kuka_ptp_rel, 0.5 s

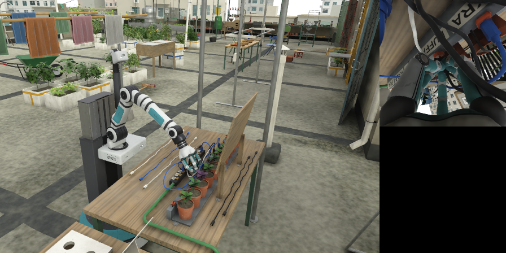R joints 11 19 99 -8 21 6, 735 -141 96, 62 -17 -76, 75 -13 65, 6, tips 0 -5 137, 9 -4 145, 12 5 142, -10 12 141, -10 -3 145. Torso joints 480. Base. Camera 1269 -1428 983, -38 83 -40, 91 42 3

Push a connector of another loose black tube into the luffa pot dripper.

PTP_REL {A1 -0.03, A2 1.93, A3 0.15, A4 -0.85, A5 -2.01, A6 0.92}
GRIP(27.9)
